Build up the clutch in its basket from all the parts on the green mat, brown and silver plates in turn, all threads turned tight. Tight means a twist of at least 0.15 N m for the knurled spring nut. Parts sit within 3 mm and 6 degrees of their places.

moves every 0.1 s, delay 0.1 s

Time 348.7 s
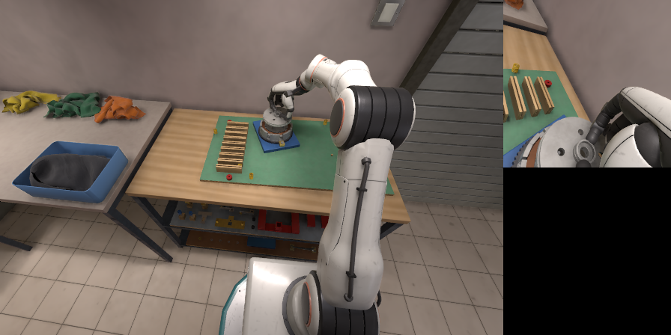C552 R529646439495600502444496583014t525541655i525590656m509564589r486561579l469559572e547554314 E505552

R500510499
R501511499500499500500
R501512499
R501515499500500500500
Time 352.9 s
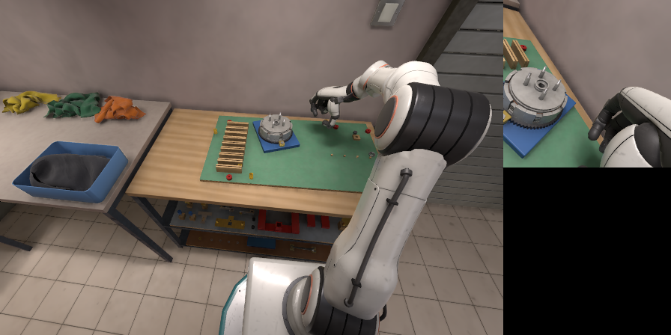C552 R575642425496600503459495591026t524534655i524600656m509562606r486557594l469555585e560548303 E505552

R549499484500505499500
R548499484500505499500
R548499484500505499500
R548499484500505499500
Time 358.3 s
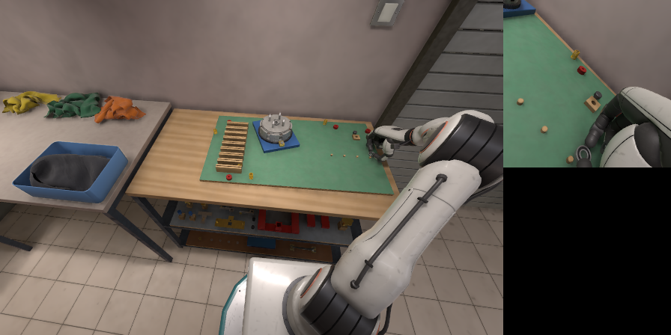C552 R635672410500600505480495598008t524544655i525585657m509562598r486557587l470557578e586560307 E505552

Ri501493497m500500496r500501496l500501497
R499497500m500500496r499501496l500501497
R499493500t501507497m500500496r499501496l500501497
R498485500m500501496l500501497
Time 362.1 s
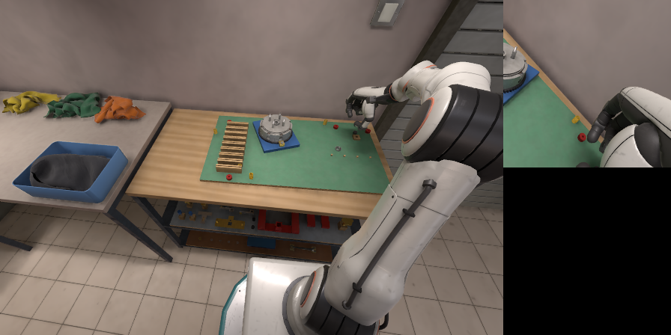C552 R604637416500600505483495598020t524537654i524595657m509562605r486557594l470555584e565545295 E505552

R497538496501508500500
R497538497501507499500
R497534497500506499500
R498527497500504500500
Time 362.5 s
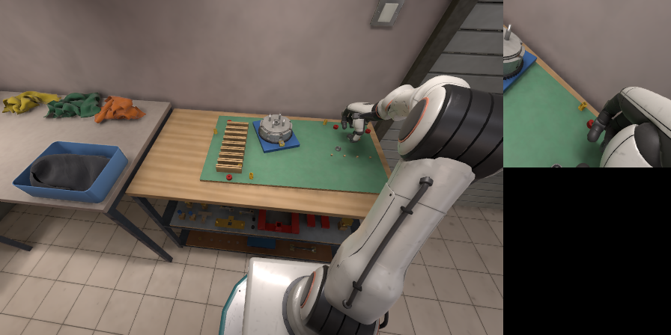C552 R602654415500600505494495600021t524537654i524596657m509562605r486557594l470555584e565546297 E505552

R499520498501502500500
R500512499
R499507499
hold
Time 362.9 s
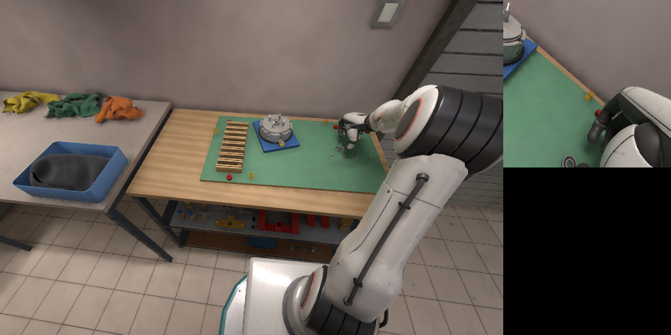C552 R602664415500600505498495600021t524537654i524596657m509562605r486557594l470555584e566548300 E505552

hold
hold
hold
R500501499
R500504499500501500500
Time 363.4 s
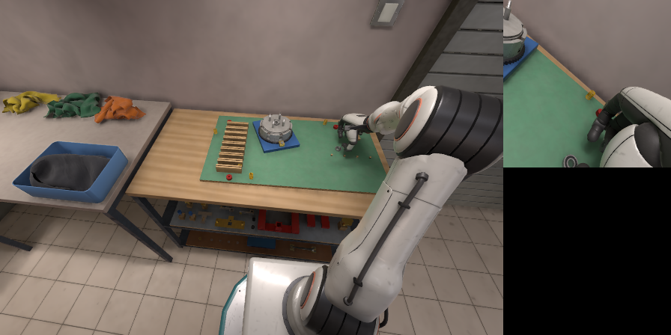C552 R602664415500600506497494600021t524537654i524596657m509562605r486557594l470555584e566548300 E505552

R500508499
R499511500
R500514500
R500515499
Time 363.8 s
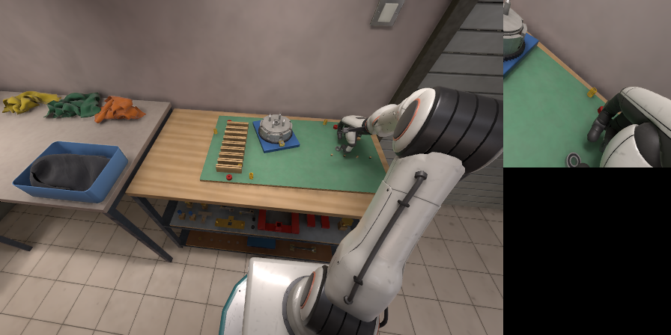C552 R602668415500600505498495600021t524537654i524596657m509562605r486557594l470555584e567549301 E505552

R500512499
R500509499
R500506499
R499503499
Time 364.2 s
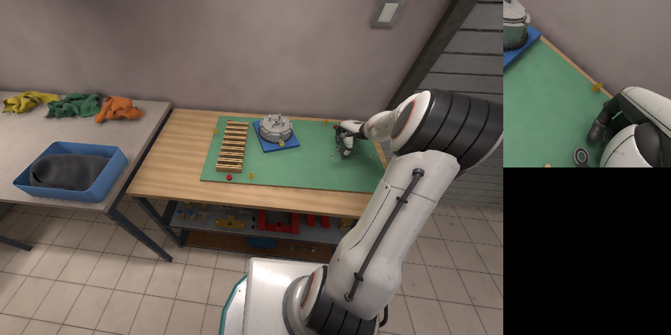C552 R602674415500600505498495600021t524537654i524596657m509562605r486557594l470555584e568551304 E505552

hold
hold
hold
Rt500506500i500495500
hold
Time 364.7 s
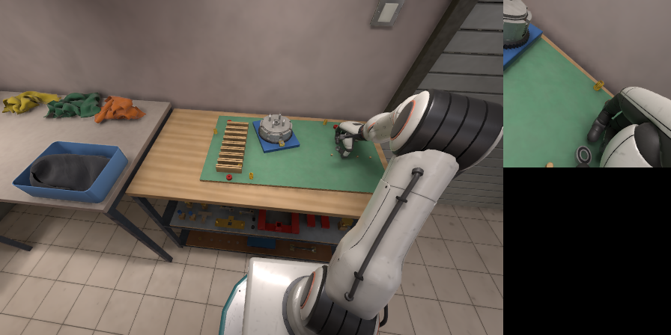C552 R602675415500600505498495600019t524538654i524595657m509562605r486557594l470555584e568551304 E505552

Ri501495500
R500499499i501494500
hold
Rt500501500i500494499
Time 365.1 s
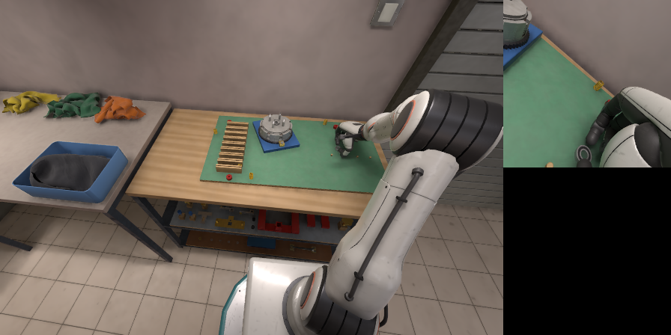C552 R602675415500600505498495600011t524543654i525588657m509562605r486557594l470555584e568551304 E505552

Rt500503500i500494499
Rm500500501
Rt501500500i500499500
Rt501502498i501497498m500500498r500500498l500500499
Rt501503498m500500495r500500496l500501497
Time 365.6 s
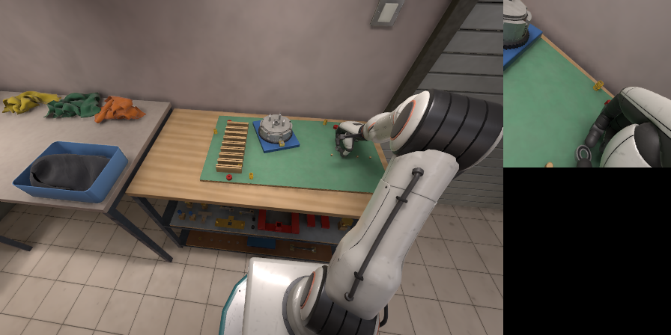C552 R602675415500600505498495600009t525544655i525585657m509562605r486557594l470555584e568551304 E505552

Rt500505498i501495498r500500496l501501496
Rm500500495r500500496l501501496
Rt500506498i501494498m500500496r500500496l501501497
Rm500500496r500501496l500501497
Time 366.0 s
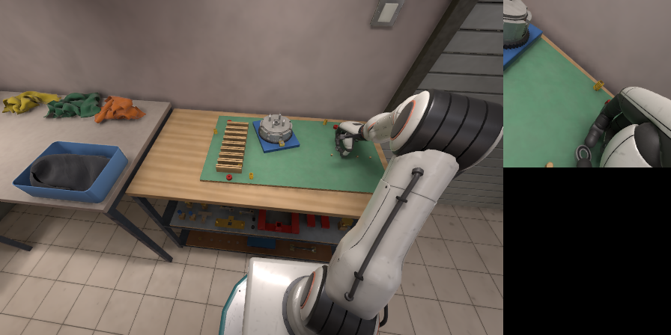C552 R602675415500600505498495600009t524543654i526585657m509562599r486557589l470557580e568551304 E505552

Rt501507498i501493497m500500496r500501496l500501497
Rt501508498m500500496r500501496l500501497
R500500499m500500496r500501496l500501497
Rm500501496l500501497
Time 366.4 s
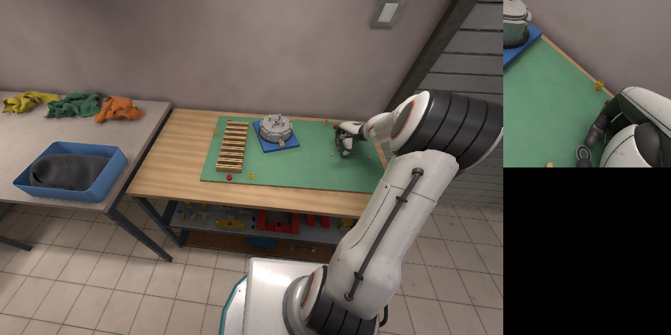C552 R602675415500600505498495600008t525544655i525585657m509562594r486558583l470558576e568551304 E505552

Rm500501497r499501497l500501497
hold
Rm500501499r499502499
R500500499
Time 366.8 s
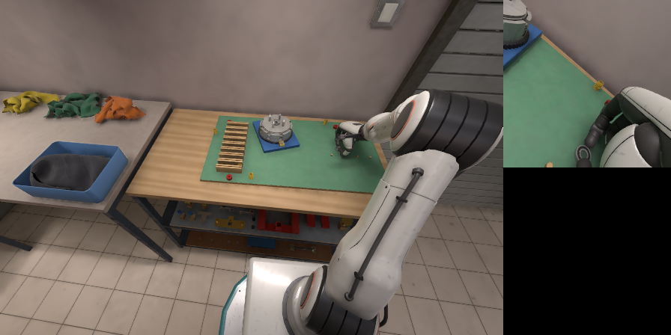C552 R602672417500600505498495600009t525544655i525585657m509564590r486560580l469559572e568548306 E505552

R500499499r500502499
R500497499
R500494499
R500490499
R500490499
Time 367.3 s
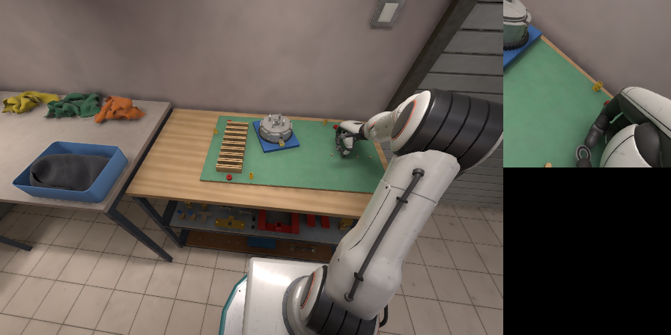C552 R602672414500600505498495600009t525544655i525585657m509564590r486561579l469559572e568550303 E505552

R500493500
R500496500499500500500
hold
hold
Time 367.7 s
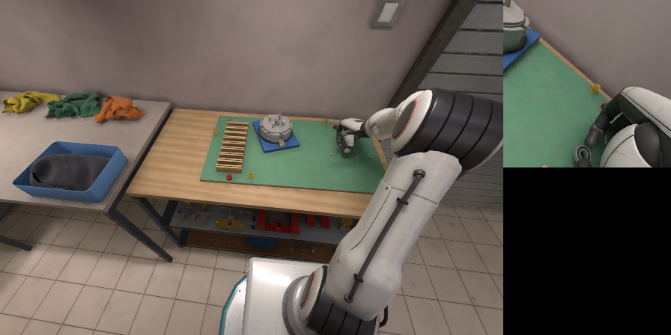C552 R602671415500600505498495600009t525544655i525585657m509564589r486561579l469559572e567550303 E505552

hold
R498495499
R497489500
R495480501
R494472502500499500500
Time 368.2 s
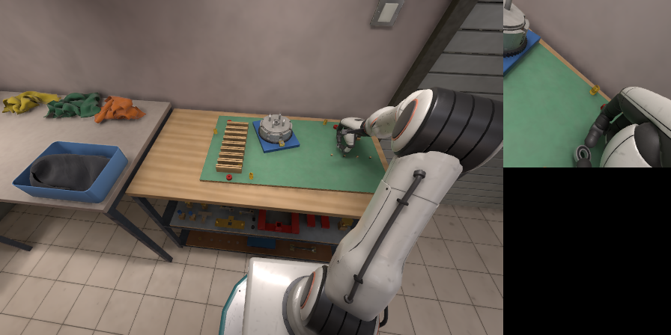C552 R598665418500600505498495600009t525544655i525585657m509564590r486561579l469559572e564546304 E505552

R492465502
R491462502500499500500
R489462503
R487465504500499500500
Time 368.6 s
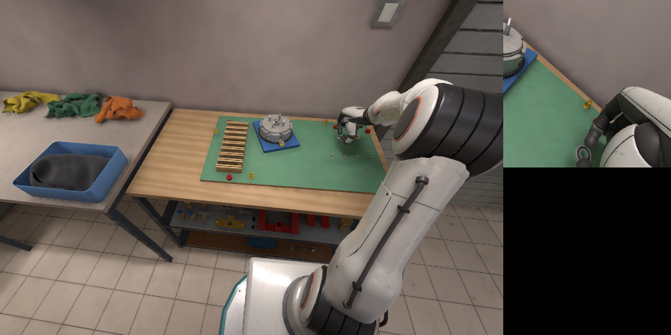C552 R598653416501600505497495600009t525544655i525585657m509564589r486561579l469559572e562544296 E505552

R482471505500498500500
R477479507500497500500
R470488510500497500500
R465494511500497501500
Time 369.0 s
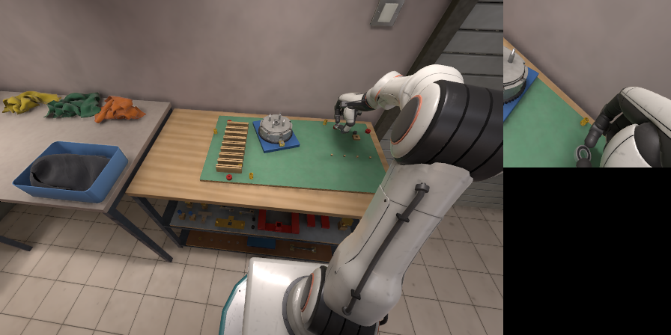C552 R589639422501600505494495600009t525544655i525585657m509564589r486561579l469559572e558539296 E505552

R463497512500497501500
R463498512500496500500
R462499512500496500500
R462499512500497501500
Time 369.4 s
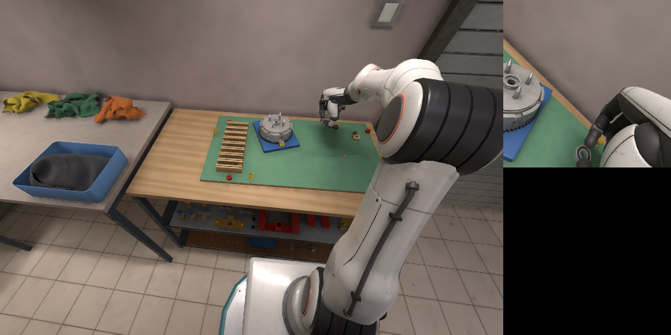C552 R572641425501600505489495599009t525544655i525585657m509564589r486561579l469559572e553542296 E505552

R462499513501497501500
R462499513501496500500
R462500512500496500500
R462499512500497501500
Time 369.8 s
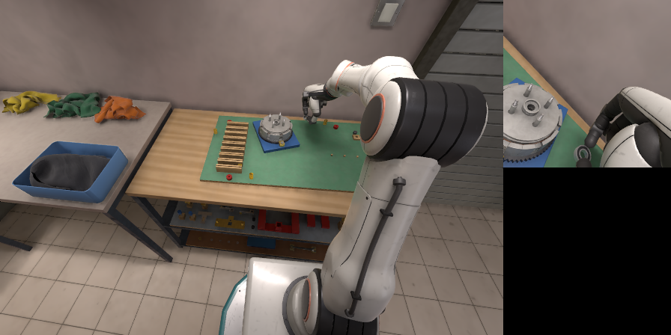C552 R557641430500600505484495599009t525544655i525585657m509564589r486561579l469559572e550543299 E505552

R462499512501497501500
R462500512501496501500
R465501512501496500500
R469503510500497500500
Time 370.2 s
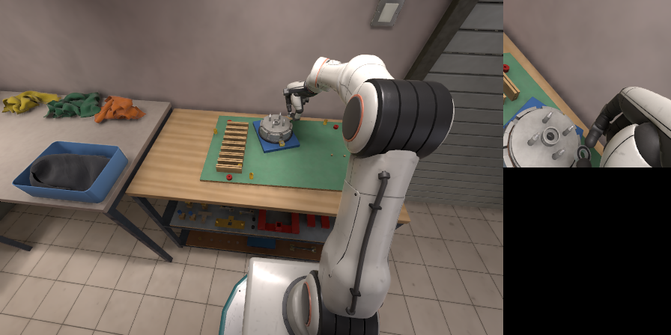C552 R539641436500600505478495597009t525544655i525585657m509564589r486561579l469559572e545546304 E505552

R477505507
R485506505501499501500
R492505502
R497504500
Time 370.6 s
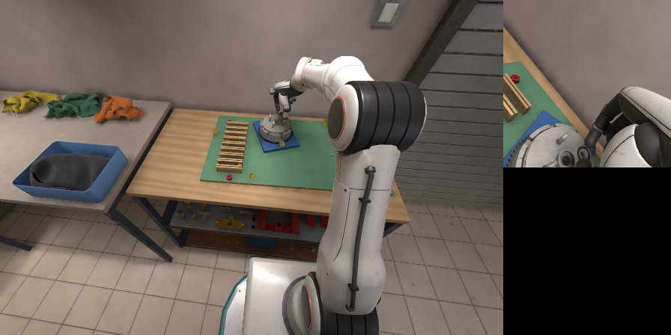C552 R529644439500600504476496597009t525544655i525585657m509564589r486561579l469559572e542548307 E505552

hold
hold
hold
hold
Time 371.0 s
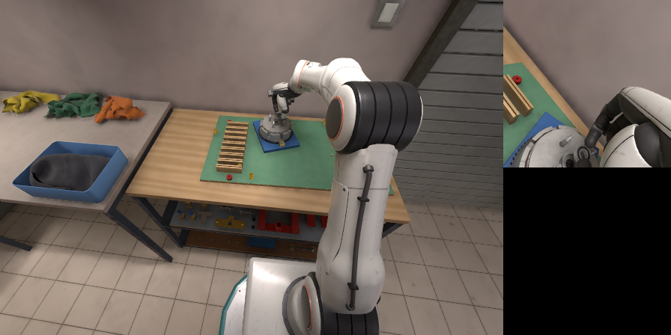C552 R529645439499600505476495597009t525544655i525585657m509564589r486561579l469559572e542548307 E505552

hold
R502499499
hold
hold
hold
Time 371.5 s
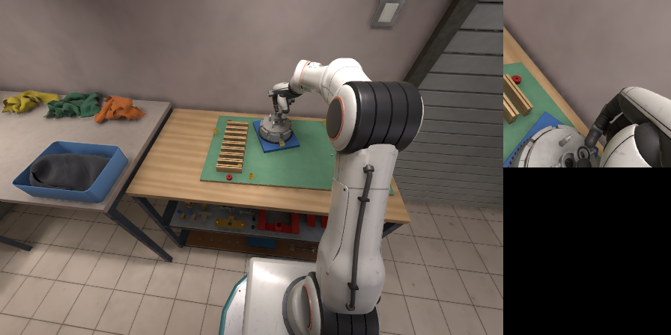C552 R529645439499600505476495597009t525544655i525585657m509564589r486561579l469559572e542548307 E505552

R500501498
R500504498500499500500
R499508498
R500510498
R500510499
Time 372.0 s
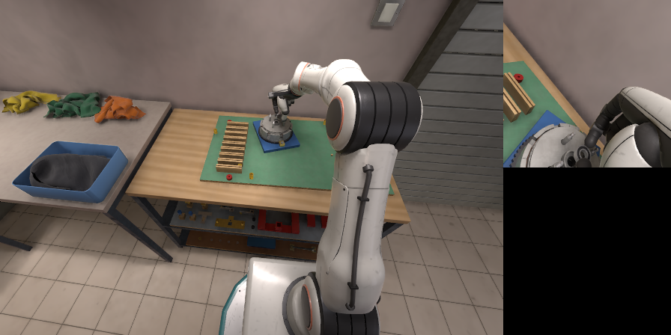C552 R529647439499600505475495597009t525544655i525585657m509564589r486561579l469559572e543549308 E505552

R501509499501500500500
R500507499
R500504499
R500501499
